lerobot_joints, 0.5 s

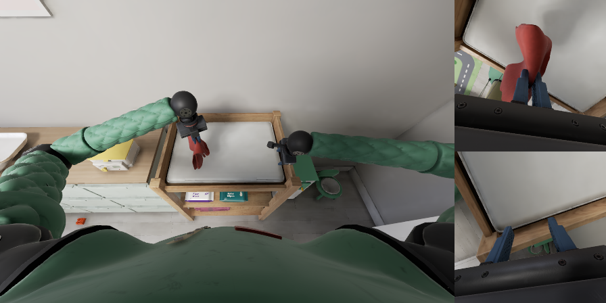R joints 57 66 -89 137 42 -75 -14, 525 -263 1019, 30 0 -95, 95 1 30, 58. L joints 49 46 -63 131 65 -101 98, 560 137 1109, 3 -3 -100, 40 -92 5, 8. Torso joints 912. Base. Head 0 56. Camera 133 -2 1658, 55 0 -83, 0 -100 0
{"right_j1.pos": 57.2, "right_j2.pos": 66.1, "right_j3.pos": -89.0, "right_j4.pos": 136.9, "right_j5.pos": 41.9, "right_j6.pos": -75.5, "right_j7.pos": -13.7, "right_grip.pos": 52, "left_j1.pos": 49.4, "left_j2.pos": 45.9, "left_j3.pos": -62.8, "left_j4.pos": 130.7, "left_j5.pos": 64.6, "left_j6.pos": -101.5, "left_j7.pos": 98.3, "left_grip.pos": 7, "t1.pos": 911.8, "forward.pos": 0.0, "left.pos": 0.0, "turn_left.pos": 0.0, "pan.pos": -0.1, "tilt.pos": 56.0}

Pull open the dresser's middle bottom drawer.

{"right_j1.pos": 55.4, "right_j2.pos": 66.8, "right_j3.pos": -89.5, "right_j4.pos": 138.4, "right_j5.pos": 35.1, "right_j6.pos": -74.5, "right_j7.pos": -11.2, "right_grip.pos": 55, "left_j1.pos": 50.8, "left_j2.pos": 49.6, "left_j3.pos": -63.5, "left_j4.pos": 131.7, "left_j5.pos": 67.3, "left_j6.pos": -100.6, "left_j7.pos": 84.1, "left_grip.pos": 6, "t1.pos": 912.6, "forward.pos": 0.0, "left.pos": -0.1, "turn_left.pos": 0.0, "pan.pos": -0.1, "tilt.pos": 56.0}
